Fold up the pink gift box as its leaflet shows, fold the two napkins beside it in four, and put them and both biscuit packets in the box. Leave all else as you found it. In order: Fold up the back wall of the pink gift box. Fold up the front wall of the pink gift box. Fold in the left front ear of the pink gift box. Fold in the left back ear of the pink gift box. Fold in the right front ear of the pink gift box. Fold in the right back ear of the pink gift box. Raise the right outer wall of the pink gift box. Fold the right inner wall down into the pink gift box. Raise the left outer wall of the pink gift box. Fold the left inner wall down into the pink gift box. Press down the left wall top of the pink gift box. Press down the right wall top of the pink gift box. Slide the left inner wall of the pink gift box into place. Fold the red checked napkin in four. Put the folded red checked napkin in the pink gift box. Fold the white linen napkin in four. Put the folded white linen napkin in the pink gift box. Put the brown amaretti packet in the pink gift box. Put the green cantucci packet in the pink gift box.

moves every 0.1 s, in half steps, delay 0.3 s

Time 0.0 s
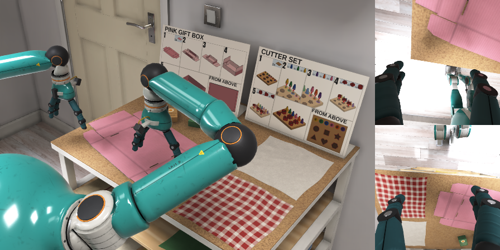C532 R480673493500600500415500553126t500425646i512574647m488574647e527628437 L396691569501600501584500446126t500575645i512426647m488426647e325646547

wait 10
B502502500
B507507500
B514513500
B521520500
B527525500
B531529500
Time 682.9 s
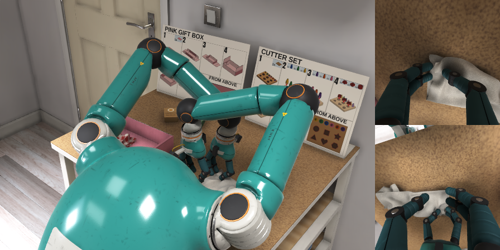C532 R507703507509599508436500577032t500475645i512524646m488524647e569624476 L527718527492599509566512426013t500515643i512484645m488485645e473622549

L498508500491500494500t500504503i500499502m500499502
L498508500493500495500t500505503i500498502m500498502
L500510500495500497500
L500508500t500505503
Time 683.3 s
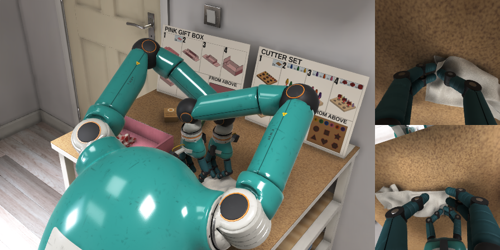C532 R507703507509599508436500577032t500475645i512524646m488524647e569624476 L527719527498600503567503426000t500507641i512490644m488490644e469624552

Lt500505503i500497502m500497502
Lt500505503
L500506500
hold
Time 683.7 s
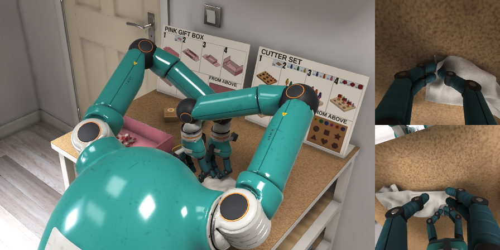C532 R507703507509599508436500577032t500475645i512524646m488524647e569624476 L527719527500600500567500425002t500508643i512490645m488490644e467624553

hold
L500502500505500505500
L500498500512500510500t500505502
L502498500515500511500t500505502m500497501
L504498499513500512500t500507502i500497501m500496501
L504498497507500507500
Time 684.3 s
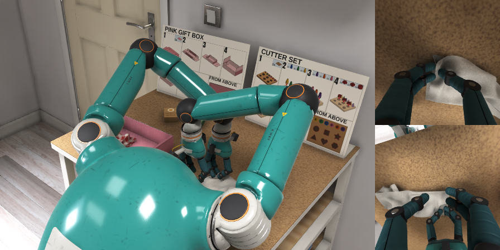C532 R507703507509599508436500577032t500475645i512524646m488524647e569624476 L527718527498600503567503426005t500510644i512488646m488489646e467624553

L504500497t500508501i500495500m500495500
L503502495t500509501i500495500m500495500
L505502495t500509501
L505500495t500512501i500495500m500495500
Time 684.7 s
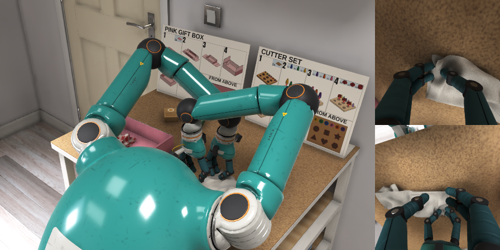C532 R507703507509599508436500577032t500475645i512524646m488524647e569624476 L527718527492599510566513426012t500514645i512485647m488485647e473622549

L505500495t500511501
Lt500510501
L502502498
Li500501500
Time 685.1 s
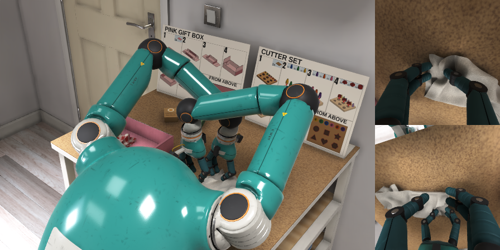C532 R507703507509599508436500577032t500475645i512524646m488524647e569624476 L528718526492599510566513426026t500522645i512480647m488480646e474622548

Lt500496500i500505499m500504499
Lt500490498i500509498m500508498
Lt500485495i500511496m500511496
Lt500488497m500508498
Lt500496500i500503500m500504500
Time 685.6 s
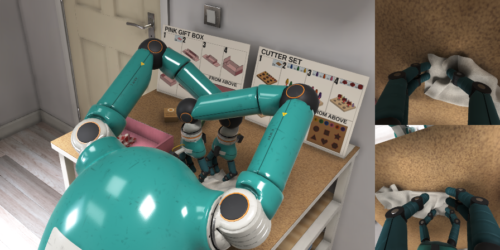C532 R507703507509599508436500577032t500475645i512524646m488524647e569624476 L528717526492599510566513426030t500526645i512479647m488479646e474622548

Lt500510504i500489503m500490503
hold
Li500491502
hold
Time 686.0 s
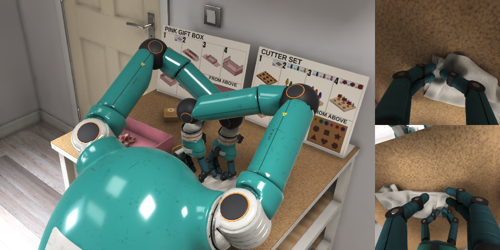C532 R507703507509599508436500577032t500475645i512524646m488524647e569624476 L528718526492599510566513426007t500512642i512489643m488488644e475622548

Lt500504501
hold
hold
Lt500504501
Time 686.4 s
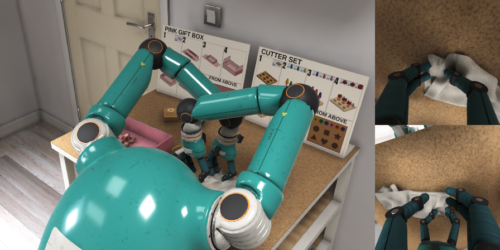C532 R507703507509599508436500577032t500475645i512524646m488524647e569624476 L528718526492599510566513426027t500522645i512478647m488478646e475622548

Lt500504502
hold
Lt500504502
L500498500
L500492502t500506501i500498500m500499500
L500488502498500498500t500506500i500497500m500497500
L500488500493500493500t500502499
L502492498487500488500t500499499
L503498495485500489500t500498499
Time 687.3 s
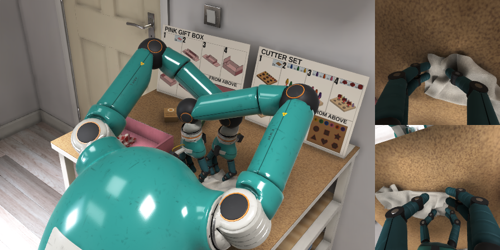C532 R507703507509599508436500577032t500475645i512524646m488524647e569624476 L528717526492599510566513426031t500526647i512478647m488478646e474622548

L503502495490500492500t500498500
L504506497
L502510500
L500512500
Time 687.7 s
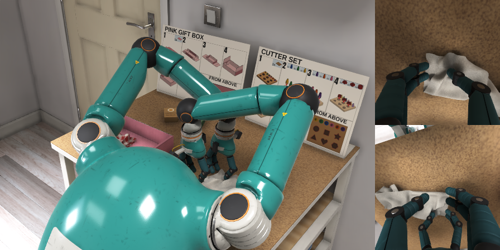C532 R507703507509599508436500577032t500475645i512524646m488524647e569624476 L529715525499600502567502425035t500527646i512476647m488475646e469623551

L500510500
L500508500
L500504500
hold
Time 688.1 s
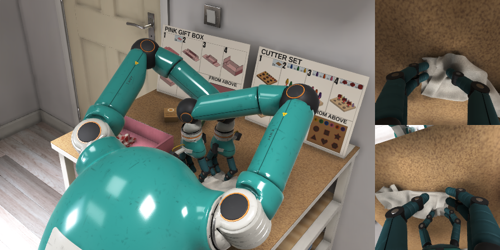C532 R507703507509599508436500577032t500475645i512524646m488524647e569624476 L529717525500600501567500425034t500526646i512475647m488475646e468624552

hold
L500500500
L500502500
L500504500
L500506500
L500506500
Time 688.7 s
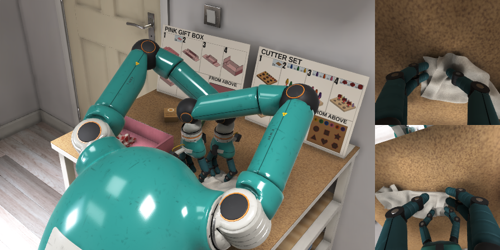C532 R507703507509599508436500577032t500475645i512524646m488524647e569624476 L529718525500600501567500425034t500526646i512475647m488475646e469625552

hold
hold
Li500501500
hold
Lt500501500
Li500502500
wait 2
L500506500t500496500i500506500m500504500
L502508498498500500500i500505500
L502508498498500498500t500496500i500502500m500504500
L503508495t500495500i500501500m500504500
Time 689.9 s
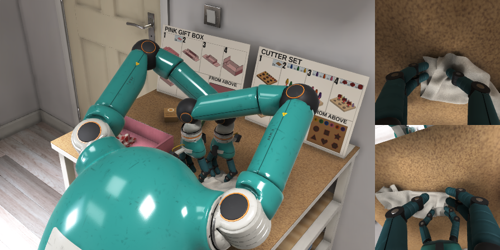C532 R507703507509599508436500577032t500475645i512524646m488524647e569624476 L529718525501600501567500425034t500526645i512475647m488475646e469625552

L505506495m500504500
L505506493t500496500i500501500m500504500
L505508495t500495500i500501500m500505500
L505508495i500501499m500504500
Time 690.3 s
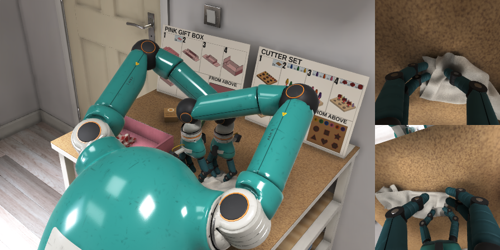C532 R507703507509599508436500577032t500475645i512524646m488524647e569624476 L530718525501600500567499426027t500520645i512473647m488480646e469625552

L505506495t500496500i500501500m500505500
L505506495t500495500i500501500m500505500
L505508495i500501500m500505500
L505508495t500496500i500501500m500505500
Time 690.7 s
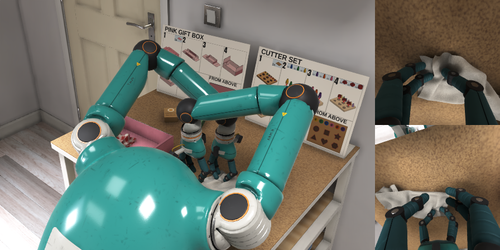C532 R507703507509599508436500577032t500475645i512524646m488524647e569624476 L531718524501600500567500426022t500515645i512469647m488485646e470625552

L503508495t500495500i500501500m500505500
L503506495i500501500m500505500
L503508495t500496500i500501500m500505500
Lt500495500i500501500m500506500
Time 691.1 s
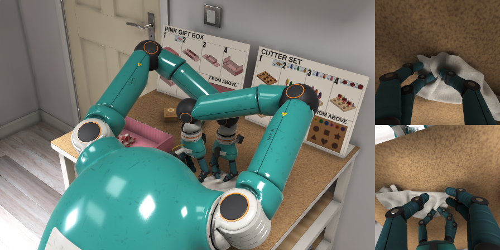C532 R507703507509599508436500577032t500475645i512524646m488524647e569624476 L531718523501600500567500426017t500511645i512464647m488490647e471625552

L502508498i500501500m500501500
Lt500495500m500501499
L502508498t500496498i500504500m500506498
L500506500498500500500t500491495i500510499m500512496
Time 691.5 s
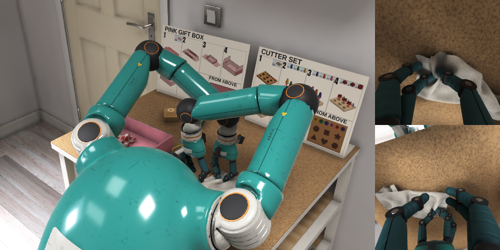C532 R507703507509599508436500577032t500475645i512524646m488524647e569624476 L532718522501600500567499425011t500506646i512463647m488492647e472625551

Lt500485491i500515497m500517493
Lt500485491m500517492
Lt500485491i500508498m500518492
Lt500486492
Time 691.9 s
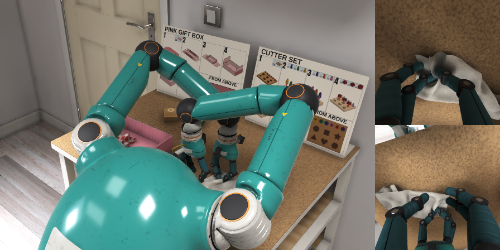C532 R507703507509599508436500577032t500475645i512524646m488524647e569624476 L532718522501600499567499425007t500503645i512468646m488492647e472625551

Li500502500
hold
Lm500519492
Li500501500
